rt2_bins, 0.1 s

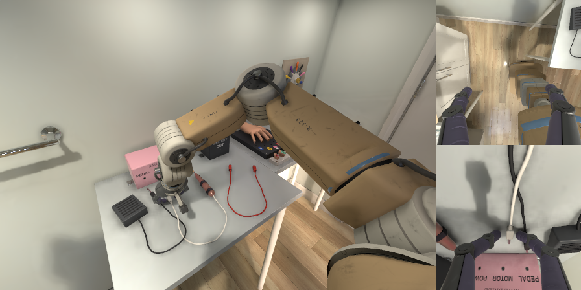R 524 -231 18, 46 -8 -88, 18 98 1, 25, tips 0 -21 146, 0 21 147. L 359 254 333, 0 0 -100, 0 -100 0, 126, tips 0 75 146, 0 -74 147. Base. Head -42 32. Camera 99 -60 492, 63 -57 -53, -67 -74 0

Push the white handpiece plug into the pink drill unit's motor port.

0 128 128 128 128 128 128 224 128 128 128 128 128 128 128 128 128 128 128 128 0 128 128 128 128 128 128 128 128 128 128 128
